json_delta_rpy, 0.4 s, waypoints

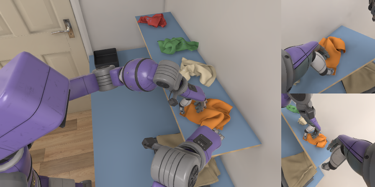R 584 -76 1195, 22 13 -97, 84 47 25, 55, tips 14 12 124, 21 82 125, 4 82 125, -13 82 121. L 647 93 1121, 2 -1 -100, -100 8 -2, 43, tips 14 -18 124, 21 -75 125, 4 -76 125, -13 -76 122. Base. Camera 384 -259 1700, 13 64 -76, 97 -23 -3

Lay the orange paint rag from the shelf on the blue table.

{"right": {"position": {"x": 0.0, "y": 0.0, "z": -0.1}, "grip": 0.58, "thumb": {"thumb_x": 0.0, "thumb_y": -0.2, "thumb_z": 0.0}, "index": {"index_x": 0.0, "index_y": 0.2, "index_z": 0.0}, "ring": {"ring_x": 0.0, "ring_y": 0.2, "ring_z": 0.0}}, "left": {"position": {"x": 0.0, "y": -0.1, "z": -3.9}, "thumb": {"thumb_x": 0.2, "thumb_y": -0.1, "thumb_z": 0.0}, "index": {"index_x": 0.0, "index_y": -0.1, "index_z": 0.0}, "middle": {"middle_x": 0.1, "middle_y": 0.0, "middle_z": 0.0}, "ring": {"ring_x": 0.1, "ring_y": 0.7, "ring_z": 0.3}}}
